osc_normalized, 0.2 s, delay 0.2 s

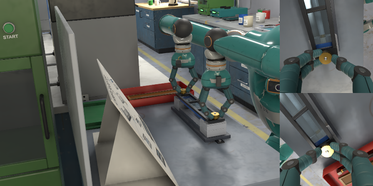R 337 -273 908, 1 0 -100, 63 -78 0, 16, tips 0 -17 145, 12 15 146, -12 17 146. L 426 -17 906, 0 0 -100, -83 55 0, 16, tips 0 18 145, 12 -16 146, -12 -16 146. Base. Camera 1183 711 1334, -52 -79 -32, -83 56 -6

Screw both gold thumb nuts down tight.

[0.000, 0.000, 0.000, 0.001, 0.001, -0.229, 0.97, 0.000, 0.000, 0.000, 0.000, 0.000, 0.000, 0.000, 0.000, 0.000, 0.000, 0.000, 0.000, 0.000, 0.000, 0.000, 0.97, 0.000, 0.000, 0.000, 0.000, 0.000, 0.000, 0.000, 0.000, 0.000, 0.000, 0.000, 0.000]
